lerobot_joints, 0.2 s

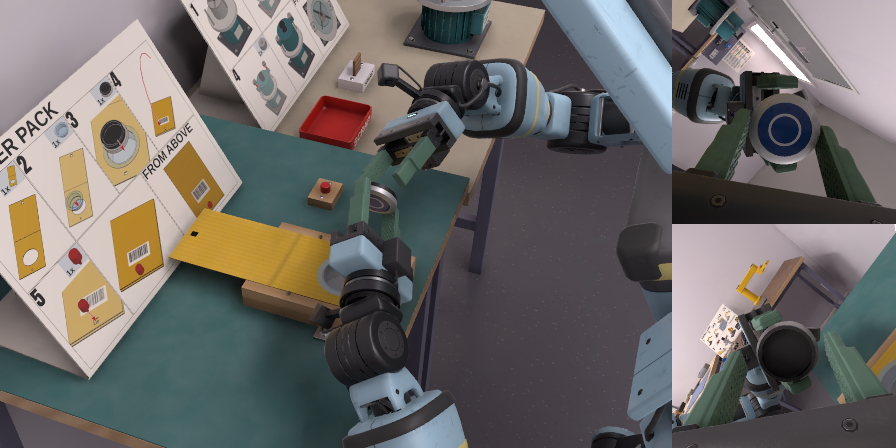R joints 74 30 -38 115 -89 46 14, 499 8 197, 19 98 -11, 74 -21 -64, 66. L joints 54 25 -22 118 98 -42 -99, 496 41 187, 28 -95 16, 50 29 82, 55. Torso joints 373. Base. Camera 247 828 920, 26 -68 -68, -93 -36 0
{"right_j1.pos": 74.0, "right_j2.pos": 29.6, "right_j3.pos": -37.7, "right_j4.pos": 114.9, "right_j5.pos": -89.2, "right_j6.pos": 45.9, "right_j7.pos": 14.2, "right_grip.pos": 60, "left_j1.pos": 54.0, "left_j2.pos": 25.2, "left_j3.pos": -21.6, "left_j4.pos": 118.2, "left_j5.pos": 97.8, "left_j6.pos": -42.3, "left_j7.pos": -99.0, "left_grip.pos": 50, "t1.pos": 373.0, "forward.pos": 0.0, "left.pos": 0.0, "turn_left.pos": 0.0}

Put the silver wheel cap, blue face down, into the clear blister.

{"right_j1.pos": 74.3, "right_j2.pos": 28.5, "right_j3.pos": -38.8, "right_j4.pos": 114.5, "right_j5.pos": -90.9, "right_j6.pos": 45.3, "right_j7.pos": 15.0, "right_grip.pos": 60, "left_j1.pos": 54.0, "left_j2.pos": 25.2, "left_j3.pos": -21.6, "left_j4.pos": 118.2, "left_j5.pos": 97.8, "left_j6.pos": -42.3, "left_j7.pos": -99.0, "left_grip.pos": 44, "t1.pos": 373.0, "forward.pos": -0.1, "left.pos": 0.0, "turn_left.pos": 0.0}
